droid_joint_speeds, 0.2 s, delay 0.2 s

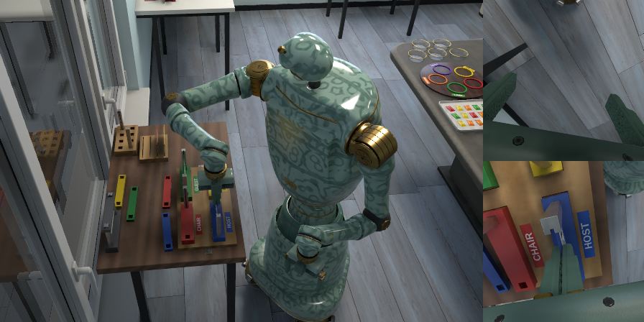R joints 90 28 -85 114 118 -114 67, 427 -79 883, 0 0 -100, -82 57 0, 1. L joints -3 9 -8 125 61 -139 76, 317 234 685, 0 0 -100, -18 98 0, 110. Torso joints 257. Base. Camera 1097 776 2029, -50 -55 -67, -75 66 2

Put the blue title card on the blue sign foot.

[0.00, 0.00, 0.00, 0.00, 0.00, 0.00, 0.00, 0.88, 0.00, 0.00, 0.00, 0.00, 0.00, 0.00, 0.00, 0.00, 0.000, 0.000, 0.000, 0.00]
